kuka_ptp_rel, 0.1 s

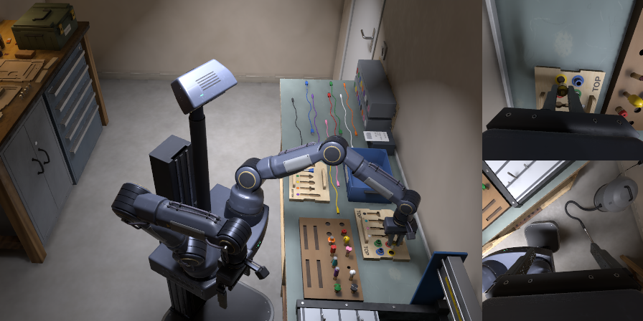R joints -27 -11 -21 97 -24 96 5, 312 -318 357, 0 0 -100, 0 -100 0, 110. L joints 9 55 1 54 -22 69 -63, 627 313 80, 0 -1 -100, -88 -47 1, 20. Torso joints 537. Base. Camera 685 -892 1426, -39 64 -66, 85 52 0

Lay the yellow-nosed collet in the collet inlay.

L: PTP_REL {A1 0.06, A2 0.16, A3 -0.01, A4 -0.01, A5 -0.01, A6 -0.16, A7 -0.01}
L: GRIP(14.9)
